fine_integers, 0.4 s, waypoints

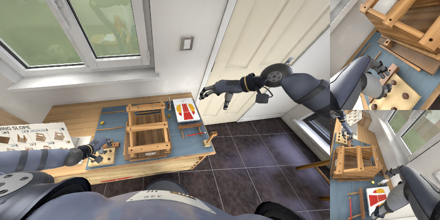R 494 -182 1171, 5 13 -99, 37 92 14, 96, tips 15 -12 123, 24 106 124, 7 107 125, -10 40 66, -22 39 60. L 315 388 872, 0 0 -100, -99 11 0, 19, tips 15 -31 124, 24 -64 125, 6 -65 125, -9 -40 65, -22 -39 59. Base. Head 6 52. Camera 124 8 1558, 61 6 -79, 11 -99 0
49448,-18159,117146,5979,30504,2096,9600,1546,-1248,12295,2362,10589,12425,673,10655,12513,-992,4036,6639,-2153,3873,5955,31537,38796,87175,-20935,23360,24,1907,1509,-3057,12384,2367,-6447,12529,622,-6480,12505,-949,-4018,6525,-2153,-3908,5930,0,0,0,1053,9091

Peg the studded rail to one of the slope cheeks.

49474,-18138,117136,5980,30507,2093,9600,1552,-1253,12313,2367,10588,12438,679,10659,12508,-997,4059,6631,-2135,3874,5952,31548,38798,87156,-20943,23358,20,2303,1496,-2738,12448,2401,-6528,12567,624,-6595,12553,-951,-4027,6594,-2140,-3917,5987,1,0,1,1054,9086
